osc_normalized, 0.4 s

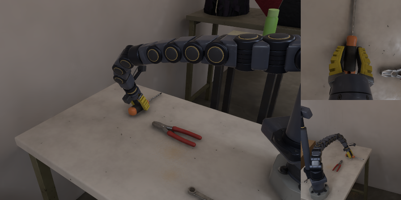R 438 360 21, 32 -35 -88, -71 -71 2, 27. Camera -398 450 526, 86 -13 -50, -16 -99 -1

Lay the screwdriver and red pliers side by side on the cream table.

[0.000, 0.001, 0.144, 0.000, 0.000, 0.000, 0.89]
